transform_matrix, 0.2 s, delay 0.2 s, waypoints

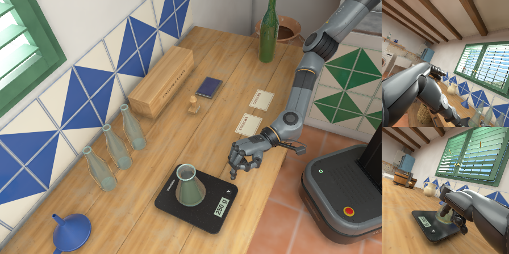R 719 95 81, 62 31 -73, 78 -10 62, 0, tips 58 89 69, 24 57 125, 6 32 75, -11 25 77. L 423 399 307, 74 -63 -24, -66 -61 -43, 96, tips 17 13 122, 29 -106 124, 6 -107 125, -18 -107 121. Camera 901 518 864, -11 -63 -77, -95 29 -10
right matrix: -0.116 0.779 0.616 0.719 0.946 -0.103 0.308 0.095 0.303 0.618 -0.725 0.081; gripper: 0.000; thumb: 0.058 0.089 0.069; index: 0.024 0.057 0.125; middle: 0.006 0.032 0.075; ring: -0.011 0.025 0.077
left matrix: -0.124 -0.664 0.738 0.423 -0.477 -0.612 -0.631 0.399 0.870 -0.430 -0.241 0.307; gripper: 0.096; thumb: 0.017 0.013 0.122; index: 0.029 -0.106 0.124; middle: 0.006 -0.107 0.125; ring: -0.018 -0.107 0.121

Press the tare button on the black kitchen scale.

right matrix: -0.118 0.779 0.616 0.720 0.946 -0.100 0.308 0.096 0.301 0.619 -0.725 0.075; thumb: 0.059 0.090 0.067; index: 0.025 0.056 0.124; middle: 0.006 0.035 0.070; ring: -0.012 0.027 0.072
left matrix: -0.124 -0.664 0.737 0.423 -0.478 -0.611 -0.631 0.399 0.870 -0.431 -0.241 0.307
